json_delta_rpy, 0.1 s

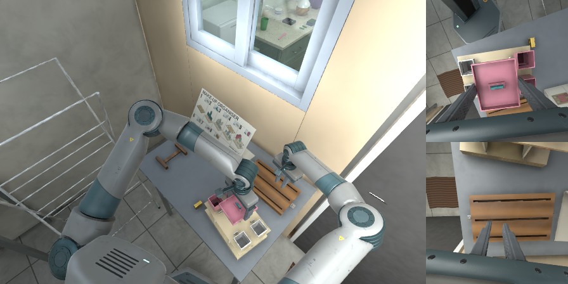R 703 -239 119, 1 0 -100, 52 86 0, 27. L 468 -107 225, 0 1 -100, 52 85 1, 99. Base. Camera 111 -179 1088, 55 27 -79, 43 -90 -2

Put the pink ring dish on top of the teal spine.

{"left": {"position": {"x": 0.2, "y": -0.2, "z": -2.4}, "grip": 0.70}}
